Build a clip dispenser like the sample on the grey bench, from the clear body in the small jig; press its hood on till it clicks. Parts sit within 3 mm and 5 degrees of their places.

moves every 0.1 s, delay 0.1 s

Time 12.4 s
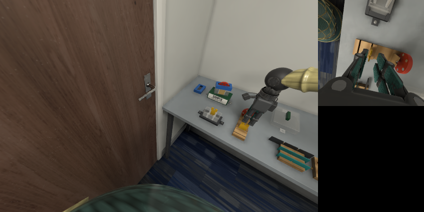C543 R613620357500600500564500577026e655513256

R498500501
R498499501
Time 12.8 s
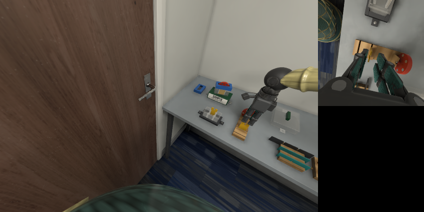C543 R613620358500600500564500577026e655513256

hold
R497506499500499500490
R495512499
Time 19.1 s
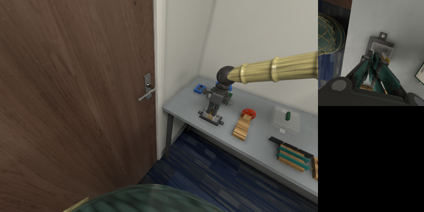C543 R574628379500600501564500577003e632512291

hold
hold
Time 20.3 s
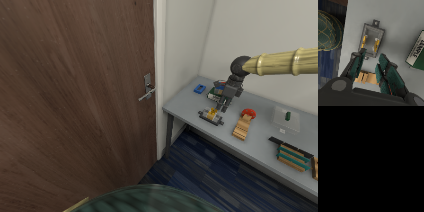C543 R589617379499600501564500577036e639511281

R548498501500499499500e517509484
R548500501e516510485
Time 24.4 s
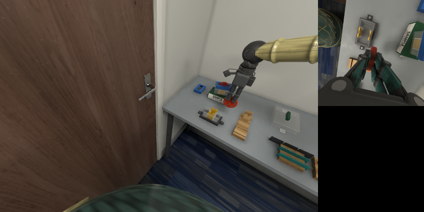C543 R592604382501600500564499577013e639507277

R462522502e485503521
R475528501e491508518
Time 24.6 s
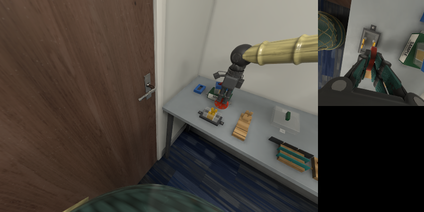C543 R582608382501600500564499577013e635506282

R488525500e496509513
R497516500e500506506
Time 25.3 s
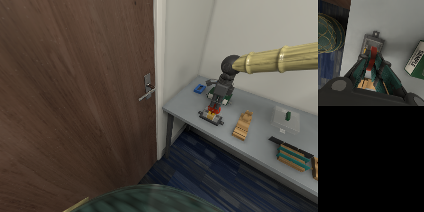C543 R577618382500600500564500577013e632509288

R499504499
R499506499
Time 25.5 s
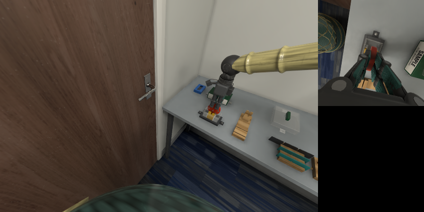C543 R577618382500600500564500577013e632509288

R500506499
R501505499
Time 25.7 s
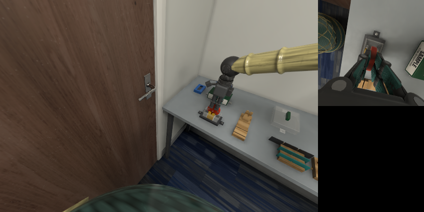C543 R577619382500600500564500577013e632510289

R500506500
R499507501
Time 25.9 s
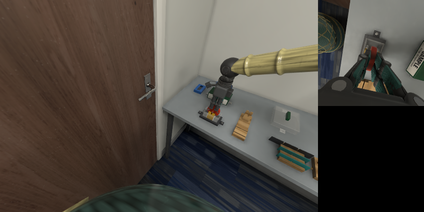C543 R577621382500600500564500577013e632510289

R499507501
R500505500
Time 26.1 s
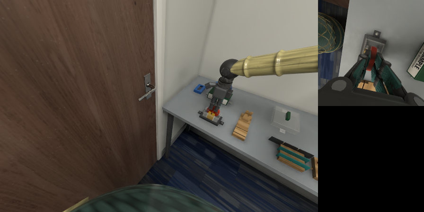C543 R577622382500600500564500577013e632511290

R500504499
R500503499
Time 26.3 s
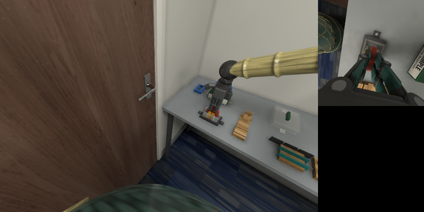C543 R577624382500600500564500577013e632511290

hold
hold
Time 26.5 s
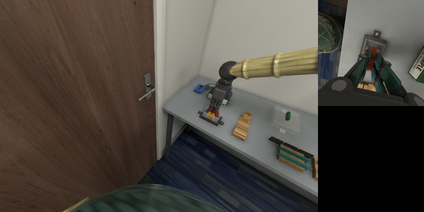C543 R577624382500600500564500577013e632511290

R499501500499500500514
hold
R500501500500500500500
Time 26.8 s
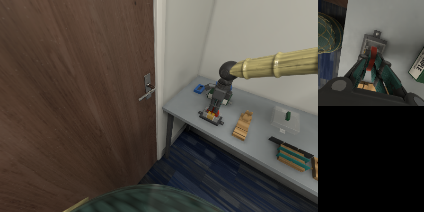C543 R577624382500600500564500577014e632512290

hold
R500496500
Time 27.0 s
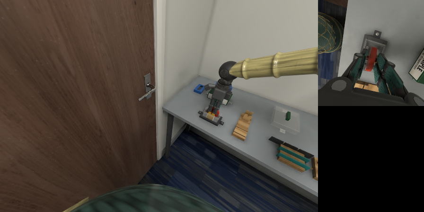C543 R577625382500600500564500577028e632512290

R499490500e501498497
R499482503500502500500e500495495
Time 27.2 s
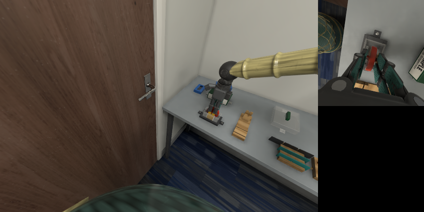C543 R577624382500600500564500577028e632511290

R500474508500507500500e496490496
R500473516500512500540e490490502
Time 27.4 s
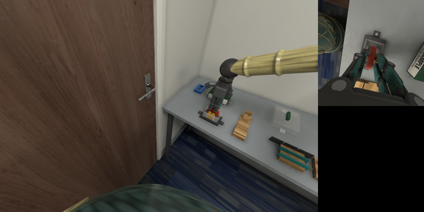C543 R577620383500600500565500576028e632510289

R499478525500515500540e485493510
R500485532500517500540e481498517
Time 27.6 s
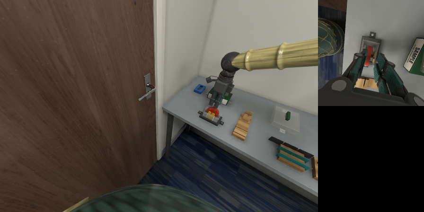C543 R577614386500600500571500570030e630508289

R501490535500518499536e480501520
R500494535500519499500
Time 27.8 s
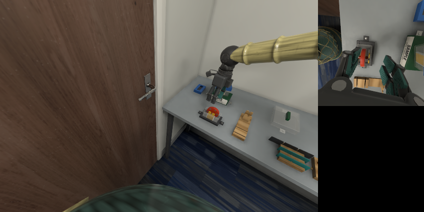C543 R577610393500600500580500560069e626507293

R500496535500519500500
R499497536500518500500
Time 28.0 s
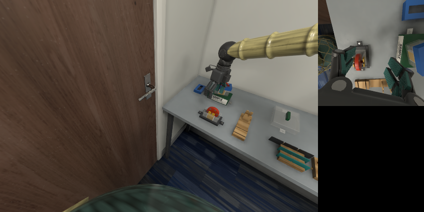C543 R578609401500600500588500548085e621508298

R500498537501518500500e479510523
R500500537501518499500e479513523
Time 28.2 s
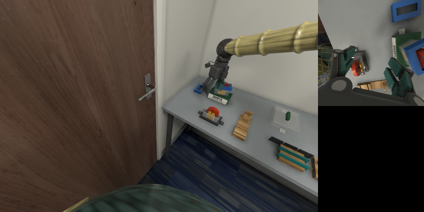C543 R578608409500600499594501535085e616510303

R500500536501518499500
R499502535501518500500
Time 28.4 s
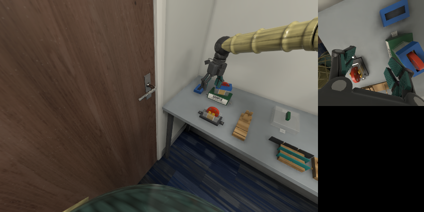C543 R578608417500600499598500521085e611513308

R500503535501518500500
R501505536500518499500
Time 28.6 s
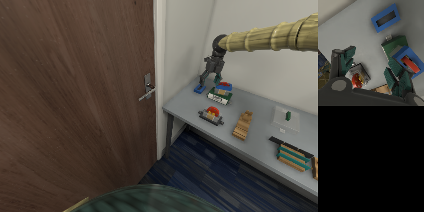C543 R578608425500600500600500508085e606516313

R500507536500518499500e476526525
R499511535501518499500
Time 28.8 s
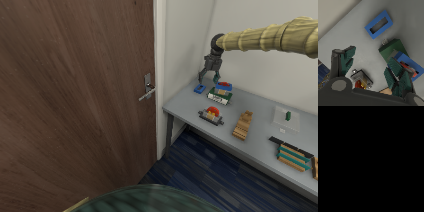C543 R578609433500600499600500494085e600520319

R501514533501518499500
R501518530501518500500
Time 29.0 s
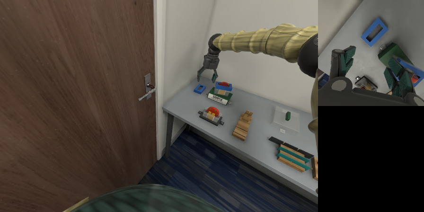C543 R578611440500600499598500480084e595528325

R500524527501518500500
R500529522501518499500
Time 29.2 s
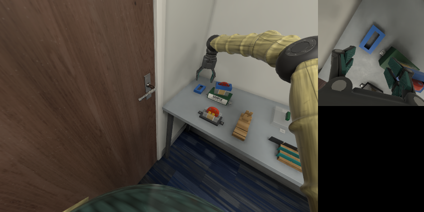C543 R578615447500600499594500466084e589535330

R500532516500518499500
R500529510501514499500
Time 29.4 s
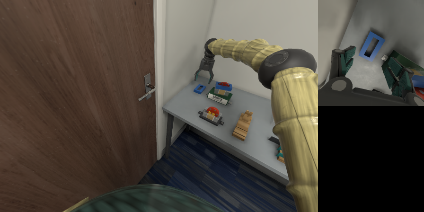C543 R578621452500600499588500453084e584544334

R501522505501509499500
R501512501
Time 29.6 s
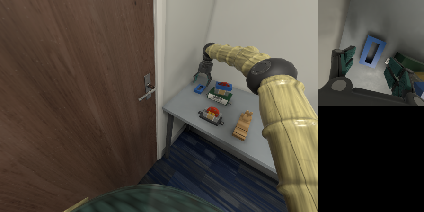C543 R578628455500600499582500443084e581550336

R499505499500501500500
hold
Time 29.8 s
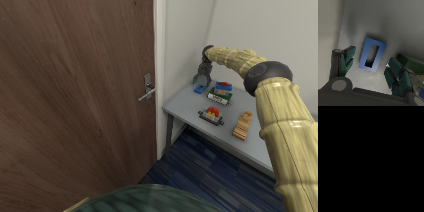C543 R578631455500600500580500440085e581552337

R500500500
hold
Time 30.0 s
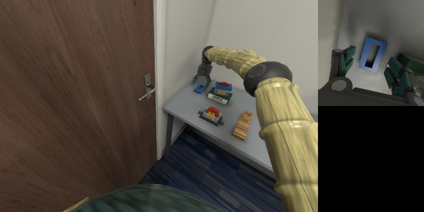C543 R578631455500600500580500440085e581552337

R501502500500500500490
R501506500
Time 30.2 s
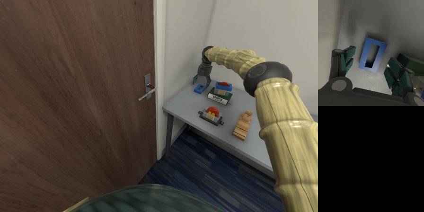C543 R578631455500600500580500440084e581552337

R501511501501501499500
R501515501
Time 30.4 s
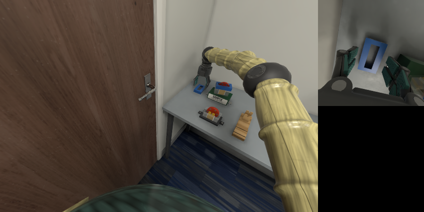C543 R579633455500600500580500440075e581553337

R501515501
R501513501
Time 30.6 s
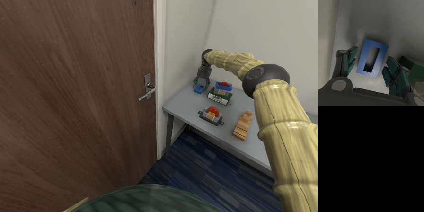C543 R579636456501600500579500439074e581554338

R500509500
R500505499
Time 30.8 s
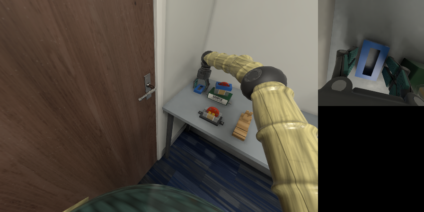C543 R579639456501600500580500439075e580556338

R500501500
hold
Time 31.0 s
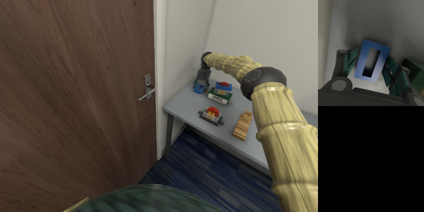C543 R579640456501600500579500439075e581557338

hold
R500500500500500500460
R500500500500500500460
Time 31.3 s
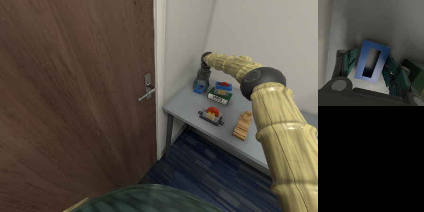C543 R579640456501600500580500439074e581557338

R500500500500500500460
R500499500500500500460
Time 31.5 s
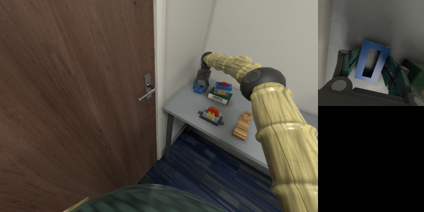C543 R579640456501600500580500439063e580557338

R500499499500500500490
R500500499500500500490
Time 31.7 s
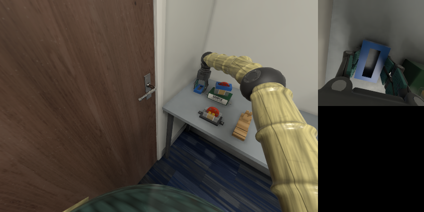C543 R579640456501600500580500439058e580557338

R500500500500500500490e502503500
Re501503500
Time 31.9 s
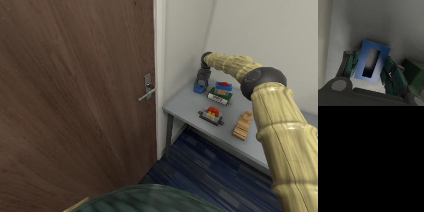C543 R579640456501600500580500439058e581557338

hold
hold
